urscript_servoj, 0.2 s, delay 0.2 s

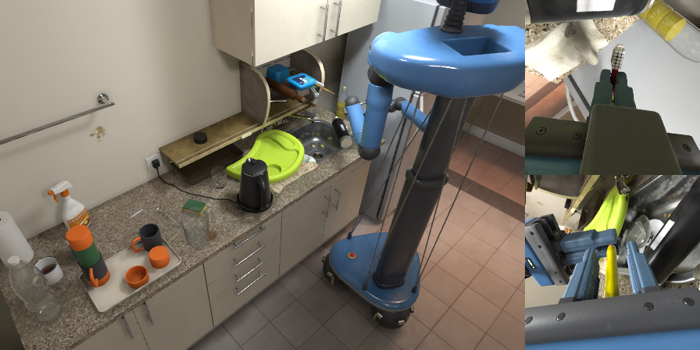R joints -11 1 91 72 -70 150, 476 67 1050, 17 95 -27, 59 -32 -74, 36. L joints -5 -12 122 20 -71 88, 482 109 1043, 58 -37 -72, 78 1 62, 7. Torso joints 830. Base. Camera -1227 977 2167, 75 -15 -65, -20 -98 0
servoj([-0.1962, 0.0260, 1.5959, 1.2555, -1.2301, 2.6128]) # right
rq_move(157) # right
servoj([-0.0889, -0.2060, 2.1226, 0.3423, -1.2324, 1.5392]) # left
rq_move(236) # left
set_torso([0.830])
set_base([0.000, 0.000, 0.0000])

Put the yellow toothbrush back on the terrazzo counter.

servoj([-0.0926, -0.0149, 1.6759, 1.2596, -1.3321, 2.6211]) # right
servoj([-0.0984, -0.2003, 2.1188, 0.3323, -1.2444, 1.5529]) # left
rq_move(254) # left
set_base([0.000, 0.000, -0.0001])
